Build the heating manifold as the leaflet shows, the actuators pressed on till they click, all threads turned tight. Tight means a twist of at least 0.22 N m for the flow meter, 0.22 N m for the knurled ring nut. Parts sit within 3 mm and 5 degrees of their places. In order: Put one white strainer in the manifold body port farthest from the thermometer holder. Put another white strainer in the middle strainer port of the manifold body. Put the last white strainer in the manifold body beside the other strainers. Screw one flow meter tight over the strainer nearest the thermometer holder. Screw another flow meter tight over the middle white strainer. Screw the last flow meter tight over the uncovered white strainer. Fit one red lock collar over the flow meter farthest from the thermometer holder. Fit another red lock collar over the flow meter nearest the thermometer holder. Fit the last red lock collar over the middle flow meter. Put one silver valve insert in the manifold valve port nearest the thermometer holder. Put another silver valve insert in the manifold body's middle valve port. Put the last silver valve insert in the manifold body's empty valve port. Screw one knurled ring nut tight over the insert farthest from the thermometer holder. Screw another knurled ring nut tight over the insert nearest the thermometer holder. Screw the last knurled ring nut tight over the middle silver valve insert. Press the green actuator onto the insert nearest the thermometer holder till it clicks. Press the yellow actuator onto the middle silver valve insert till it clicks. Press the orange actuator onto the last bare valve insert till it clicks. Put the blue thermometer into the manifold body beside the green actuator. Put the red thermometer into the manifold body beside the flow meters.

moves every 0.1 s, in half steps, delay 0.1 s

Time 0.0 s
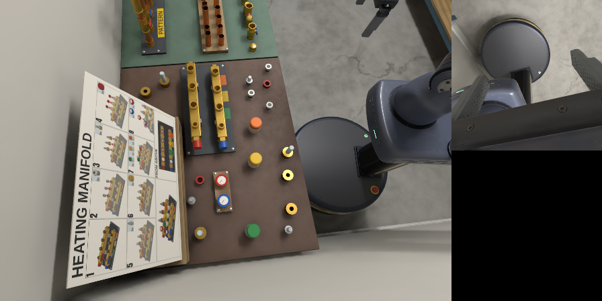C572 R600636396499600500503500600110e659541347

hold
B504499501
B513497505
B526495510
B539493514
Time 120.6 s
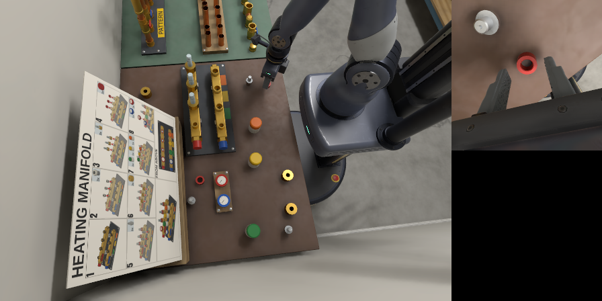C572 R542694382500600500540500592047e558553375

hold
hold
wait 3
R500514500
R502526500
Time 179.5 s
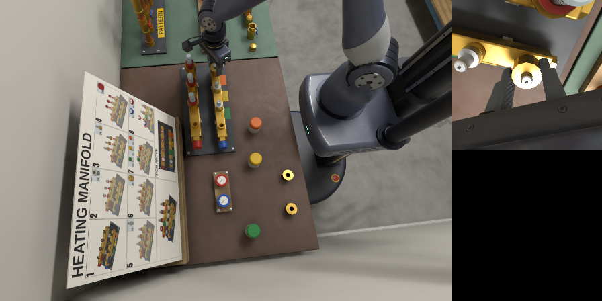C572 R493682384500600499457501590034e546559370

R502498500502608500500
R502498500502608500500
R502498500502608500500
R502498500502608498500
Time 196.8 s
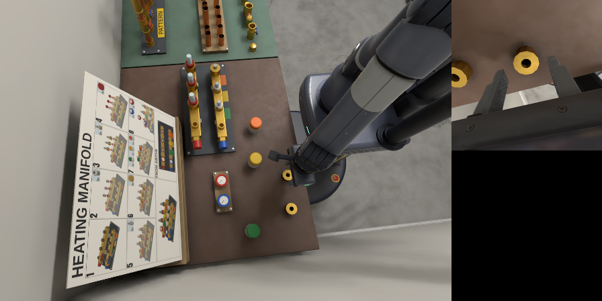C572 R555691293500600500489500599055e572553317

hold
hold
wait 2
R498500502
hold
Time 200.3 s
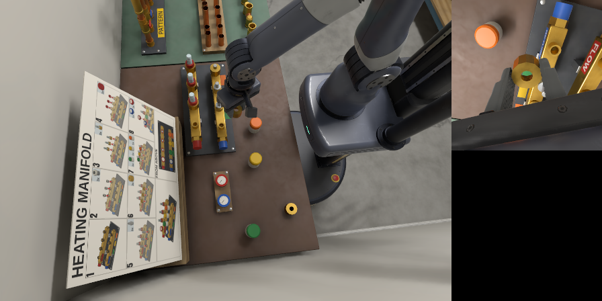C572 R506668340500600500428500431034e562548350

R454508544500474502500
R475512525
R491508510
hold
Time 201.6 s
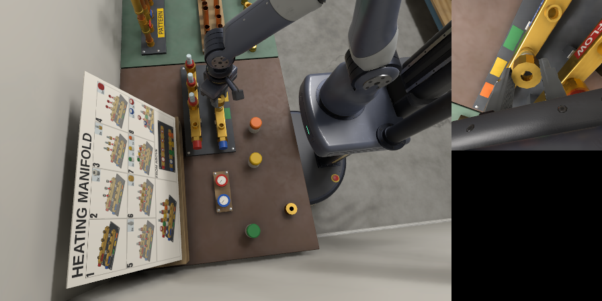C572 R497675349500600500440500420034e553553352

R500532502
R502528500
R502518500
R502508500
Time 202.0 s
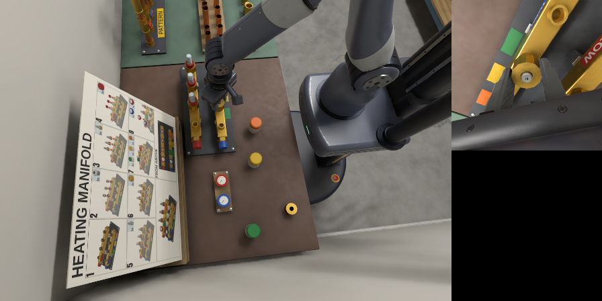C572 R497681349499600500440499420035e549556352

hold
hold
R502506500500546500500
R502506500500592500500
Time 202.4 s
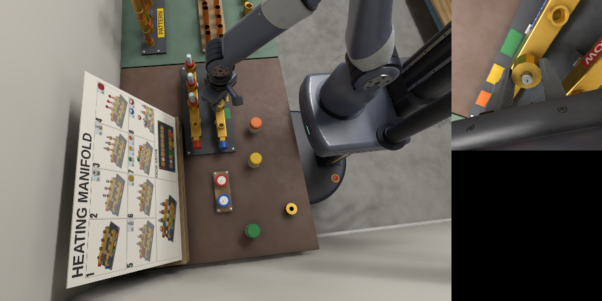C572 R497681349499600500431499428034e549556352

R500506500500612500500
R500506500500614500500
R500506500502616500500
R500506500502614500500
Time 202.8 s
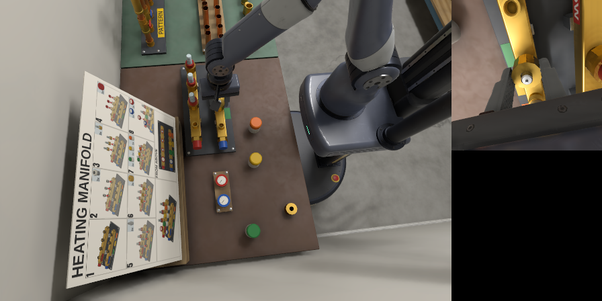C572 R497681349499600500400499503034e549556352

R500506500500614500500
R500506500500614500500
R500506500500614500500
R498506500500612500500
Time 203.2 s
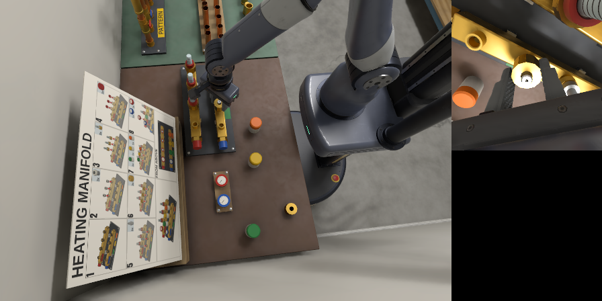C572 R498682349500600500436500577034e549556352

R498506500502614500500
R498506500502616500500
R498506500502614500500
R498506502502616500500
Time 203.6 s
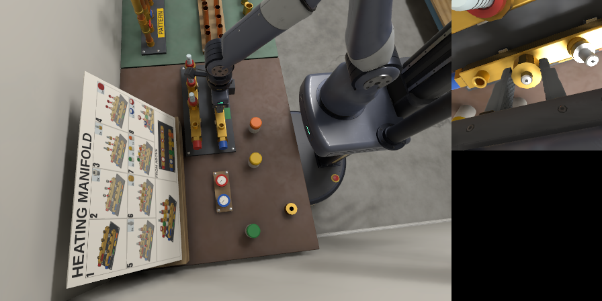C572 R498682349500600500514500599034e548556352

R498506502502614500500
R498504502502614500500
R498504502502614500500
R498504502502616500500
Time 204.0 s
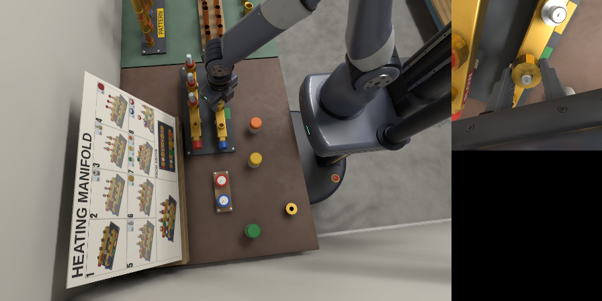C572 R498682348500600499583501556034e548556352

R498504502502614500500
R498504502502614498500
R500504502502614498500
R500504502502616498500
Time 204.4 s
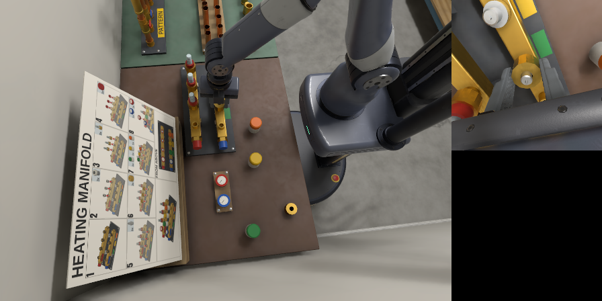C572 R497682348500600499597500475034e548556352

R500504502502616498500
R500504502502612498500
R500504502502596498500
R500504502502576498500
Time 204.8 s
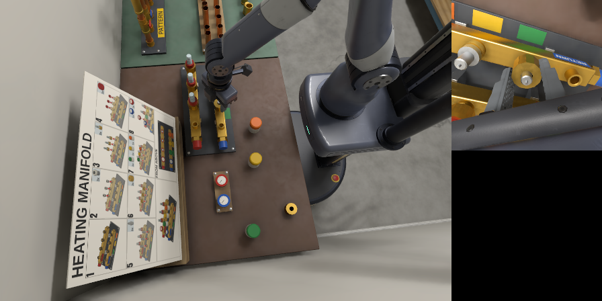C572 R497682349500600499551500414034e548556352

R500504502500544500500
R500504502500516500500
hold
hold
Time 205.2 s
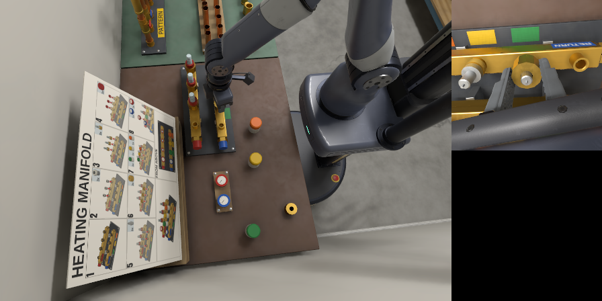C572 R497682349500600499534500406034e548556352

R500504502500500500510
hold
hold
hold
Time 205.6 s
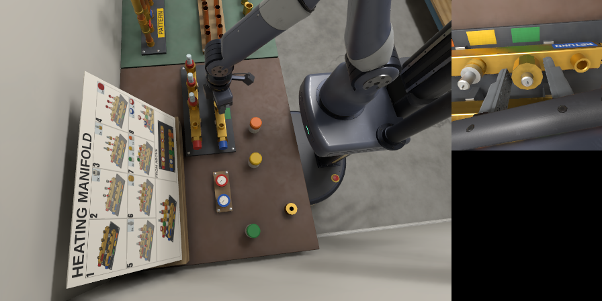C572 R497682349500600499534500406044e548556352

R502498500500476500500
R500498500500432500500
R500498500500400500500
R500498500500390500500
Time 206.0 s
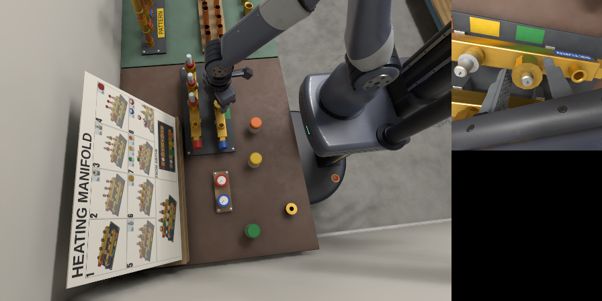C572 R497682349500600500570500428044e548556352

R502500502498388500500
R502500502498388500500
R502498502500388500500
R500498500500388500500
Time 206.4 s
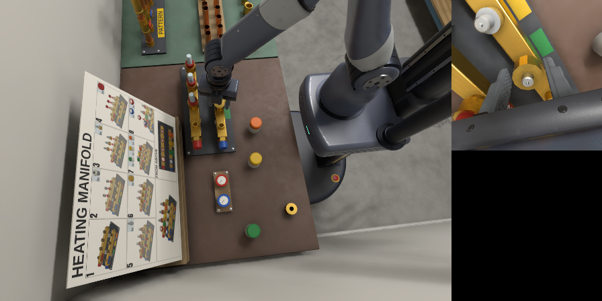C572 R497682349500600500600500503044e548556352

R500498500500388498500
R500500500500388498500
R502500500498388500500
R502498500498388500500
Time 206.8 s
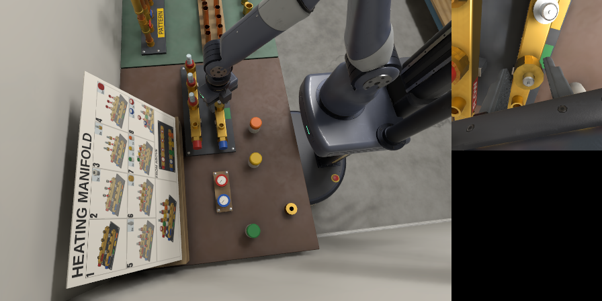C572 R497682348500600500565500576044e548556352

R502498502498388500500
R502498502500386500500
R502500502500388500500
R500498500500388500500
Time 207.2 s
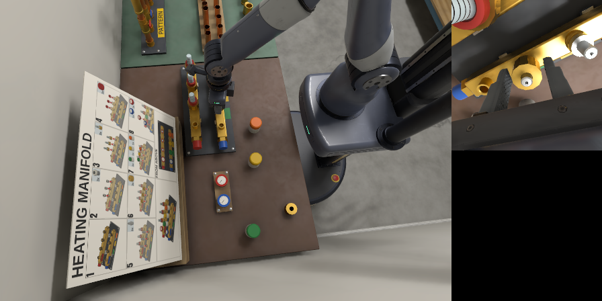C572 R497682349500600500487500599044e548556352

R500498500498390500500
R502498500498388500500
R502500502500390500500
R500500500500390500500
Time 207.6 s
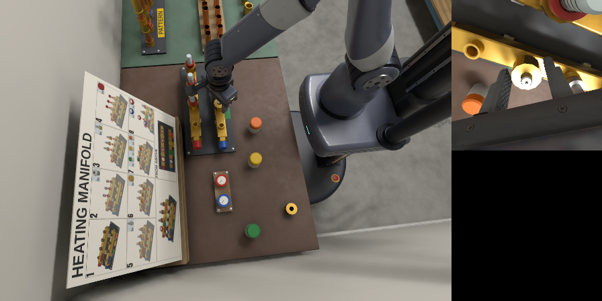C572 R497682349500600500419500558044e548556352

R500498500500386500500
R502498502500388500500
R502498502500388500500
R500498500498388500500
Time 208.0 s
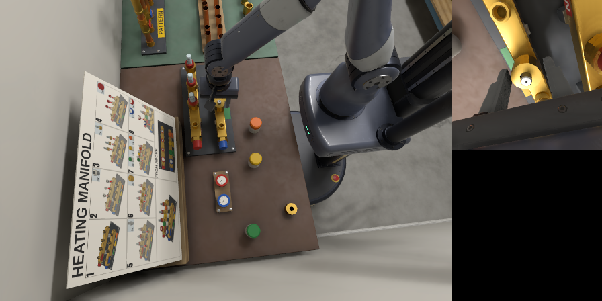C572 R497682349500600500402500478044e548556352

R500498500498398500500
R502500502500416500500
R502500502500444500482
hold
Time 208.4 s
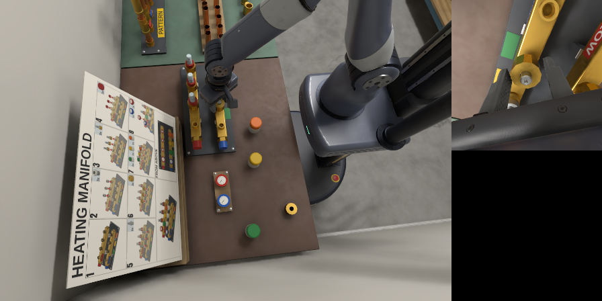C572 R497682349500600500433500425043e548556352

R500498500500494500500
hold
hold
R500498500500502500491
R500498500500526500500
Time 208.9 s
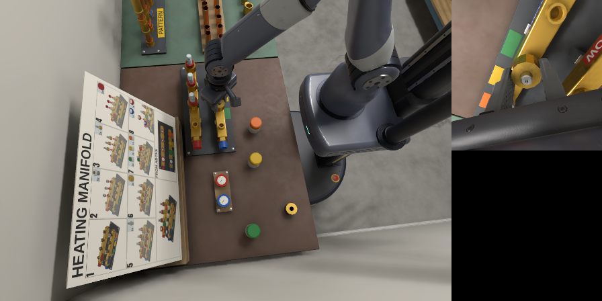C572 R497682349500600500436500423034e548556352

R500498500500570500500
R500498500500600500500
R500498500502610500500
R500498500502612500500
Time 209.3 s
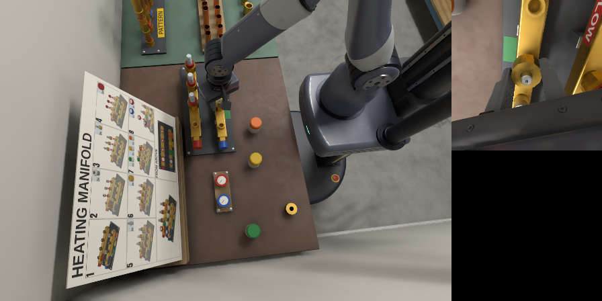C572 R497682349500600500405500467034e548556352

R500498500502614500500
R500498500502616500500
R500498500502614500500
R498498500502612500500
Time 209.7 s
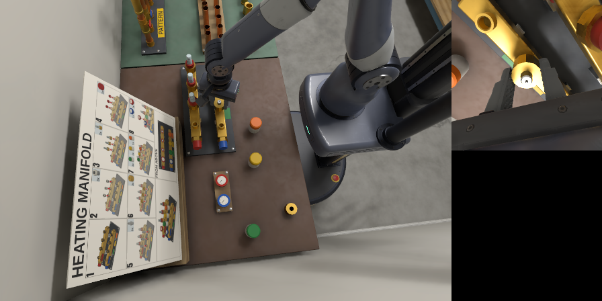C572 R498682349500600500413500548034e548556352

R498498500502612500500
R498498500502614500500
R498498500502614500500
R498498500502614500500
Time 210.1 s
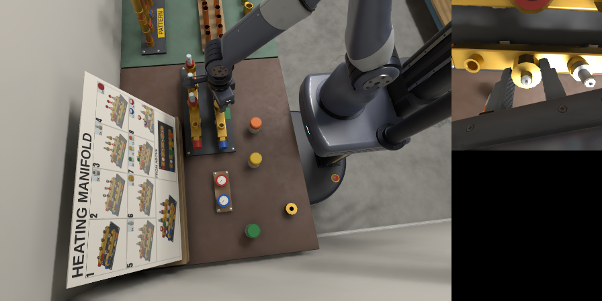C572 R498682349501600500476500597034e548556352

R498498500502614500500
R498498500502614500500
R498498500504614500500
R498498502504614500500
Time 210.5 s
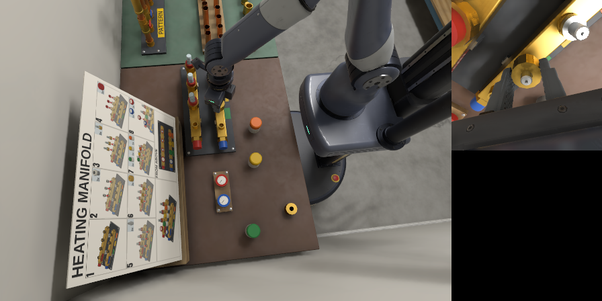C572 R498682348500600499556501583034e548556352

R498498502504612500500
R498498502502614500500
R498498502502616498500
R498498502502614498500
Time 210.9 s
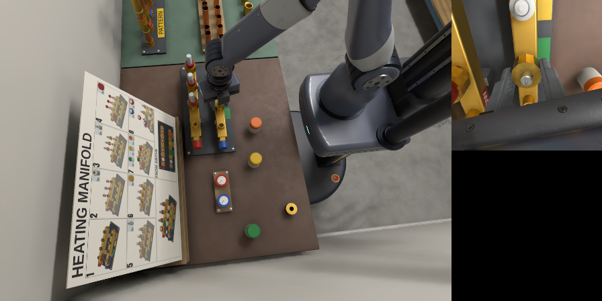C572 R498682348500600499599501514034e548556352

R500498502502612498500
R500498502502614498500
R500498502502612498500
R500498502502602498500
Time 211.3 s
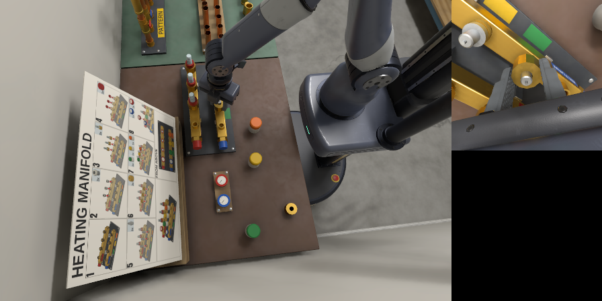C572 R497682348499600499576500436034e548556352

R500498502502584498500
R500498502500556498500
R500498502500526500500
hold
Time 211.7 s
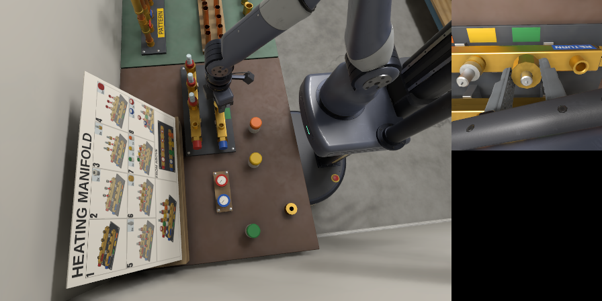C572 R497682349500600500533500406034e548556352

hold
R500498500500500500510
hold
hold
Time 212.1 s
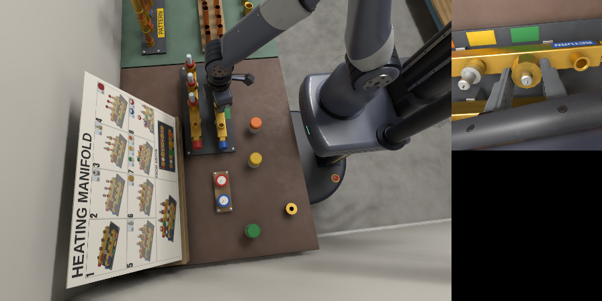C572 R497682348500600500532500405044e548556352

R502500502
R502500502500492500500
R502500502500454500500
R502500500500414500500
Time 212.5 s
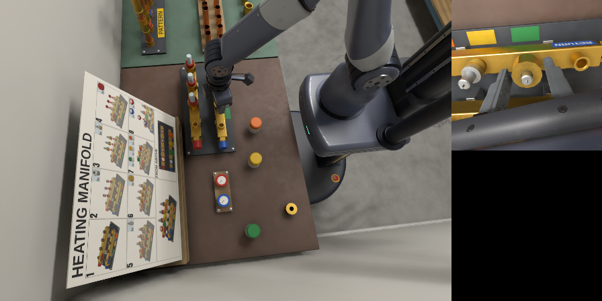C572 R497682349500600500538500408044e548556352

R502498500500396500500
R502498500498392500500
R502498502498392498500
R500500502500390500500
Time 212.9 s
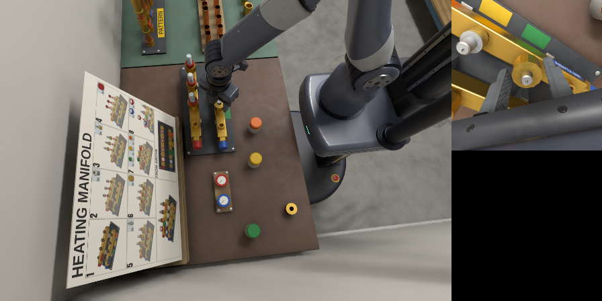C572 R497682348500600499591500459044e548556352

R500500500500388500500
R502500500498390500500
R502498502498390500500
R502498502500390500500
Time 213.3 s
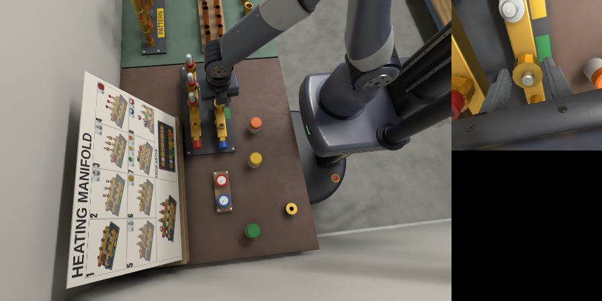C572 R497682349500600500592500539044e548556352

R500498500500392500500
R500500500500392500500
R502500502500390500500
R502500502500392498500
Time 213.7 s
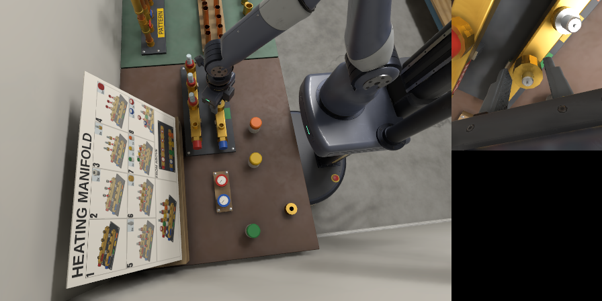C572 R497682349500600500536500593044e548556352

R500498500498390498500
R500498500498388500500
R502500502498392500500
R502500502500392500500
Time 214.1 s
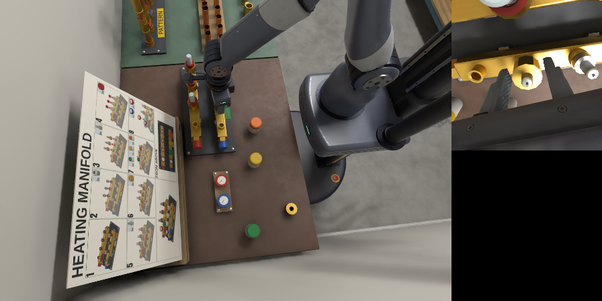C572 R497682349500600500456500590044e548556352

R500498500500390500500
R502498500500390500500
R502500500498390500500
R500500500498396500500
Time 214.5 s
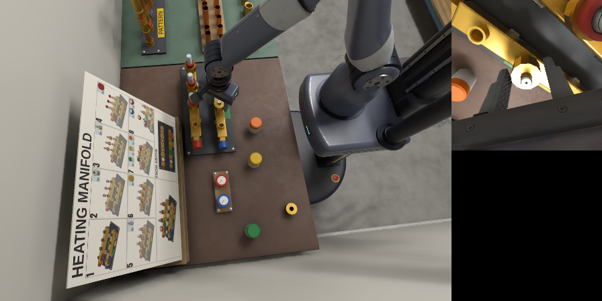C572 R497682349500600500405500530044e548556352

R500498502500408500500
R502498502500428500482
R502498500500460500500
hold
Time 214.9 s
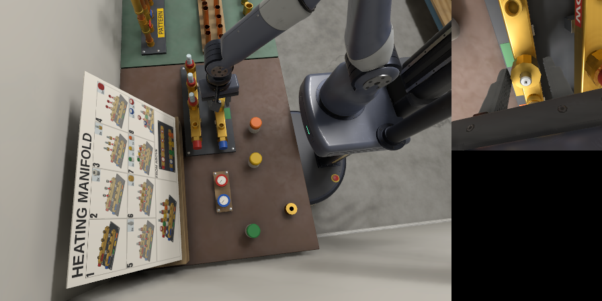C572 R497682349500600500405500470038e548556352

hold
R498500500500508502500
R500500500500544502500
R500500500500586502500
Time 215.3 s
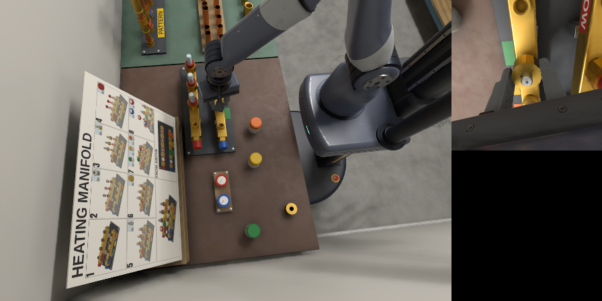C572 R498682349500600500403500474034e548556352

R500500500500606502500
R500500500502610502500
R500500500502608502500
R500500500502608502500
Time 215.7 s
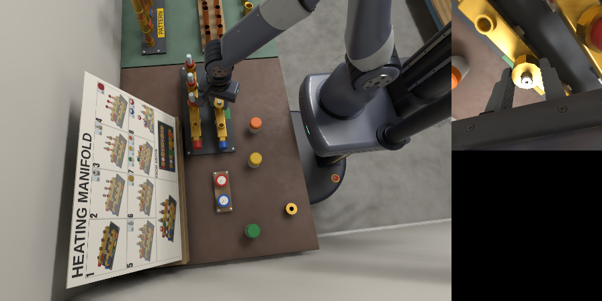C572 R498682349500600500412500548034e548556352

R500500500502610502500
R500500500502608500500
R500500500502610500500
R500500500502610500500
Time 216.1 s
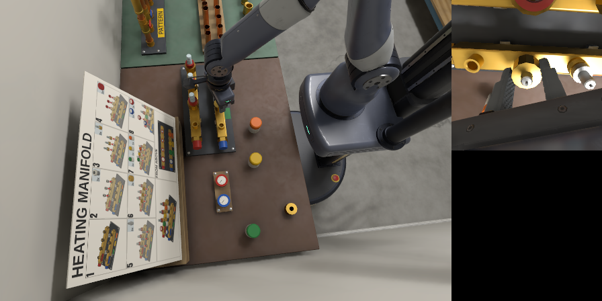C572 R498682349501600499475501597034e548556352

R500500500502608500500
R500500500504608500500
R500500500504608500500
R500500500504608500500
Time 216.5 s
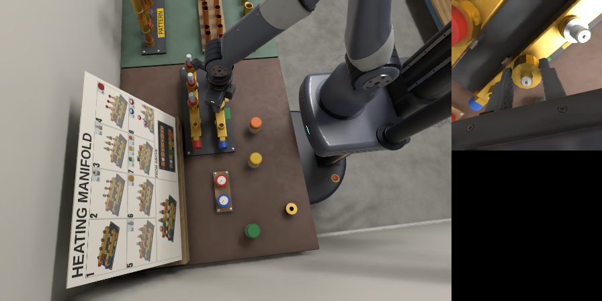C572 R498682349500600499552501585034e548556352

R500500500502610500500
R500500500502608498500
R500500500502608498500
R500500500502608498500
